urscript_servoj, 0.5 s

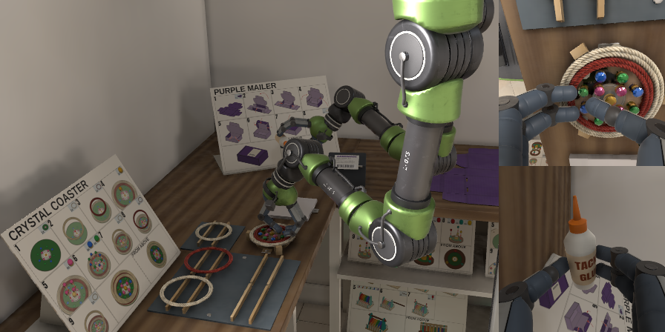R joints 37 2 108 31 -88 -57, 578 -382 932, 90 38 -21, 18 12 98, 26, tips 0 -22 145, 12 22 147, -12 22 146. L joints -37 2 107 -20 -77 -148, 449 -13 812, -5 0 -100, 100 -6 -5, 7, tips 0 12 129, 12 -13 132, -12 -9 129. Torso joints 598. Base. Camera -30 1235 1546, 38 -84 -38, -92 -39 -5
servoj([0.6526, 0.0410, 1.8807, 0.5439, -1.5284, -0.9867]) # right
rq_move(202) # right
set_thumb([0.000, -0.022, 0.145]) # right
set_index([0.012, 0.022, 0.147]) # right
set_middle([-0.012, 0.022, 0.146]) # right
servoj([-0.6401, 0.0288, 1.8662, -0.3451, -1.3463, -2.5804]) # left
rq_move(242) # left
set_thumb([0.000, 0.012, 0.129]) # left
set_index([0.012, -0.013, 0.132]) # left
set_middle([-0.012, -0.009, 0.129]) # left
set_torso([0.598])
set_base([0.000, 0.000, 0.0000])

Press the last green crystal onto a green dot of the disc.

rq_move(232) # right
set_thumb([0.000, -0.014, 0.143]) # right
set_index([0.012, 0.016, 0.145]) # right
set_middle([-0.012, 0.014, 0.144]) # right
servoj([-0.6230, 0.0180, 1.8772, -0.3063, -1.3860, -2.6000]) # left
rq_move(231) # left
set_thumb([0.000, 0.015, 0.130]) # left
set_index([0.012, -0.014, 0.131]) # left
set_middle([-0.012, -0.013, 0.130]) # left
set_base([0.000, 0.000, 0.0001])
